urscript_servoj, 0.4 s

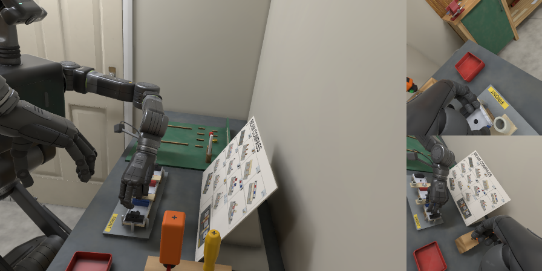R joints 109 57 -69 72 108 -92 -28, 518 -351 311, 0 0 -100, 64 77 0, 64, tips 14 7 124, 21 86 126, 4 87 126, -13 87 122, -27 89 109. L joints 88 11 -83 72 99 -60 -28, 513 -98 73, 0 0 -100, -9 100 0, 34, tips 21 -22 124, 24 -71 125, 6 -71 125, -10 -40 66, -22 -40 59. Torso joints 264. Base. Camera 846 -651 593, -23 87 -43, 94 31 11
servoj([1.8975, 0.9951, -1.2093, 1.2566, 1.8775, -1.6084, -0.4925]) # right
rq_move(84) # right
set_thumb([0.014, 0.007, 0.124]) # right
set_index([0.021, 0.086, 0.126]) # right
set_middle([0.004, 0.087, 0.126]) # right
set_ring([-0.013, 0.087, 0.122]) # right
set_little([-0.027, 0.089, 0.109]) # right
servoj([1.5393, 0.1847, -1.4543, 1.2591, 1.7337, -1.0508, -0.4850]) # left
rq_move(165) # left
set_thumb([0.021, -0.022, 0.124]) # left
set_index([0.024, -0.071, 0.125]) # left
set_middle([0.006, -0.071, 0.125]) # left
set_ring([-0.010, -0.040, 0.066]) # left
set_little([-0.022, -0.040, 0.059]) # left
set_torso([0.264])
set_base([0.000, 0.000, 0.0000])

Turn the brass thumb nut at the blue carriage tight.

servoj([1.8985, 0.9939, -1.2091, 1.2547, 1.8771, -1.6092, -0.4928]) # right
rq_move(85) # right
set_thumb([0.015, 0.007, 0.124]) # right
set_middle([0.004, 0.087, 0.125]) # right
set_ring([-0.013, 0.087, 0.121]) # right
servoj([1.5346, 0.2228, -1.4496, 1.3053, 1.7283, -1.0521, -0.4740]) # left
rq_move(152) # left
set_thumb([0.014, -0.018, 0.125]) # left
set_index([0.024, -0.070, 0.125]) # left
set_base([0.000, 0.000, -0.0001])
